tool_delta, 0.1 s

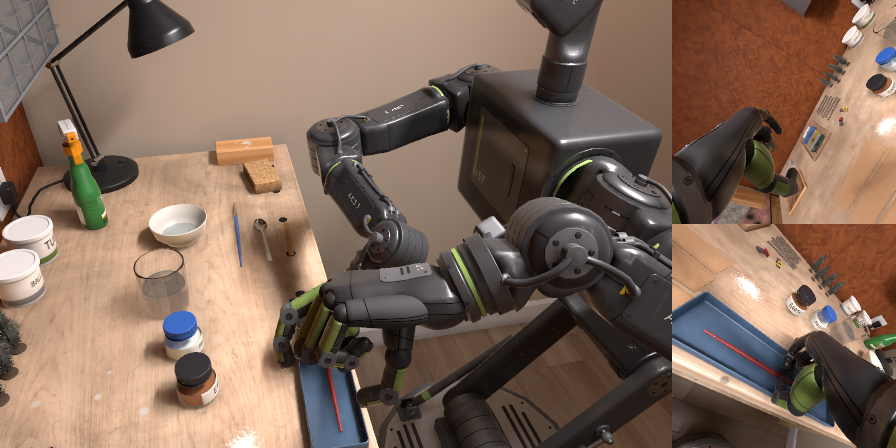R -22 639 572, -2 100 7, -99 0 -16, 7, tips 18 29 106, 20 59 108, 6 44 66, -10 42 58, -21 41 52. L -11 379 313, -45 83 -33, 89 39 -22, 39, tips 15 -10 115, 15 -84 117, 6 -44 74, -10 -41 66, -21 -39 59. Camera 651, 0 57 82, 100 0 0

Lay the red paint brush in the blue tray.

R500500500500500500499t500502500i499502500m500499503r500499502l500499502 L500500500500500500501t500501500i500499500m500500501r500501499l500500500
